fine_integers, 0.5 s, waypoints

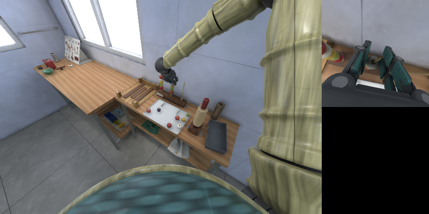R 836 -176 191, 48 -44 -76, -66 -75 1, 30. Head -6 46. Camera 130 -8 641, 69 -7 -72, -10 -99 0
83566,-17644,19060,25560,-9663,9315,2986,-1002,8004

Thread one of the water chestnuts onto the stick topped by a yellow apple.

83684,-17656,18473,25578,-9667,9312,2466,-996,8004
